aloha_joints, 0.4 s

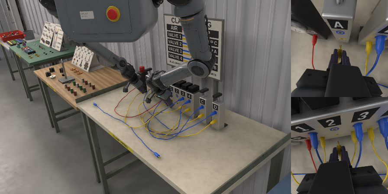R joints 22 13 -76 71 10 -72 97, 424 -73 63, 40 -27 -88, -56 -83 0, 13. L joints 50 22 -106 56 -9 -22 75, 580 156 65, 54 -14 -83, -54 -81 -21, 14. Torso joints 728. Base. Camera -850 -446 774, 83 34 -44, 33 -94 -9
[0.875, 0.387, -1.847, 0.973, -0.155, -0.378, 1.303, 0.15, 0.384, 0.225, -1.327, 1.234, 0.178, -1.262, 1.699, 0.14, 0.728, 0.000, 0.000, 0.000]

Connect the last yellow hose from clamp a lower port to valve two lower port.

[0.879, 0.332, -1.826, 0.888, -0.200, -0.343, 1.306, 0.00, 0.387, 0.231, -1.290, 1.218, 0.157, -1.241, 1.684, 0.00, 0.728, 0.000, 0.000, 0.000]
